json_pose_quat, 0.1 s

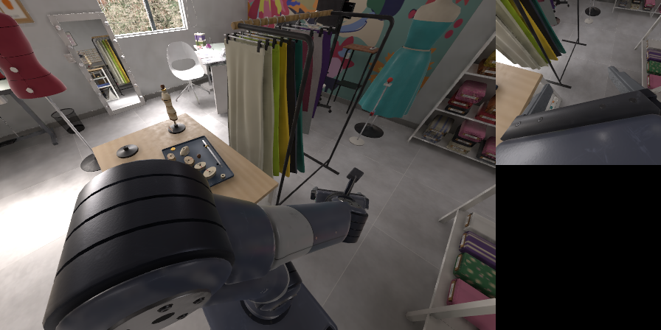R 102 -309 1081, 33 -74 -59, -82 -53 22, 110. Base. Head -36 45. Camera 5 104 1535, 57 -41 -71, -59 -81 0
{"arm": {"position": [0.102, -0.309, 1.081], "rotation": [0.297, 0.807, -0.380, 0.341], "gripper": 0.110}, "base": [0.000, 0.000, 0.000], "head": [-0.630, 0.794]}

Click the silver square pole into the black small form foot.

{"arm": {"rotation": [0.297, 0.807, -0.380, 0.342]}, "base": [0.010, -0.035, 0.047]}
